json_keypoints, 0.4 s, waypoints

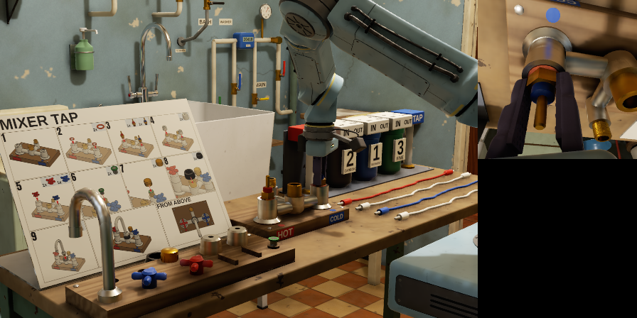R 537 -67 67, 0 0 -100, -36 93 0, 23. Base. Camera -325 1041 399, 69 -69 -20, -71 -71 0
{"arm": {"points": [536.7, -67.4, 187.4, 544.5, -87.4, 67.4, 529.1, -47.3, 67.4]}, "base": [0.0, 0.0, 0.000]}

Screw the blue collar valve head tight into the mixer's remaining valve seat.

{"arm": {"points": [545.0, -66.6, 187.3, 537.9, -82.7, 67.3, 551.6, -51.4, 67.2]}, "base": [0.0, -0.1, 0.000]}
